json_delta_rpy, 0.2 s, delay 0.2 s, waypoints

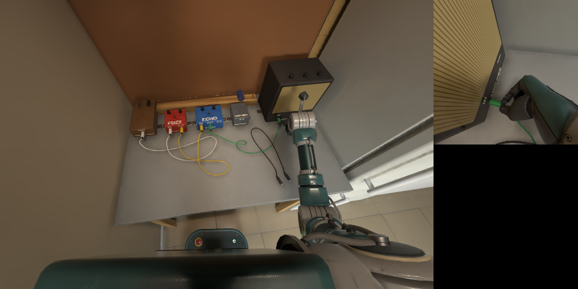R 603 -329 42, 57 39 -73, 9 -90 -42, 0, tips 14 39 125, 16 54 126, 7 43 66, -10 41 58, -21 40 53. Base. Head -1 59. Camera 117 -6 669, 52 -1 -86, -2 -100 0

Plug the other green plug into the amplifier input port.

{"arm": {"position": {"x": 17.8, "y": 5.9, "z": 2.2}, "rotation": {"roll": 0.7, "pitch": -0.6, "yaw": 0.1}, "thumb": {"thumb_x": 5.3, "thumb_y": 31.9, "thumb_z": -15.3}, "index": {"index_x": 6.7, "index_y": -32.4, "index_z": -17.4}, "middle": {"middle_x": 0.0, "middle_y": 1.0, "middle_z": -2.9}, "ring": {"ring_x": 0.1, "ring_y": 1.5, "ring_z": -2.2}, "little": {"little_x": -0.2, "little_y": 1.7, "little_z": -2.3}}, "base": {"forward": 0.2, "left": 0.0, "turn_left": 0.0}, "head": {"pan": -0.6, "tilt": -0.2}}
